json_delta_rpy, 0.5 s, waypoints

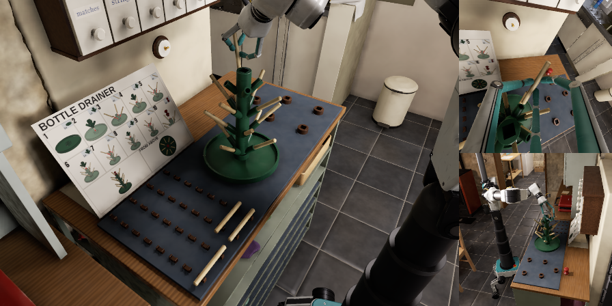R 512 -380 352, 40 -59 -70, -87 -48 -9, 19, tips 0 -11 200, 15 10 201, -15 10 201. Camera 333 480 723, 17 -73 -66, -97 -23 0

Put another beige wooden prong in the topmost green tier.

{"arm": {"position": {"x": -3.2, "y": 9.0, "z": -9.2}, "rotation": {"roll": 1.0, "pitch": 0.3, "yaw": 0.0}, "grip": 0.02, "thumb": {"thumb_x": 0.0, "thumb_y": 7.5, "thumb_z": -2.1}, "index": {"index_x": -1.0, "index_y": -3.5, "index_z": -0.6}, "middle": {"middle_x": 1.7, "middle_y": -4.4, "middle_z": -0.9}}}
